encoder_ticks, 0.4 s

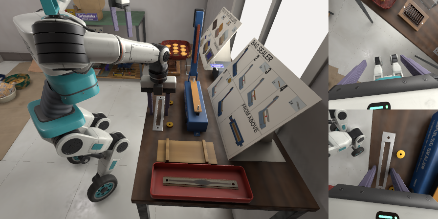R joints 37 126 -49 132 -72 67 -32, 235 -453 12, 0 0 -100, 72 -70 0, 54. L joints 127 13 -92 90 -54 97 -102, 373 6 210, 0 0 -100, 0 -100 0, 128. Torso joints 214. Base. Camera -115 -870 504, 51 55 -66, 74 -67 1
2472,3477,1488,3553,1225,2815,1683,54,3491,2199,1006,3067,1433,3150,888,128,214,0,0,2048

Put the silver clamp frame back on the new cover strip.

2474,3480,1494,3552,1232,2822,1681,28,3491,2200,1006,3068,1433,3150,888,128,214,0,0,2048
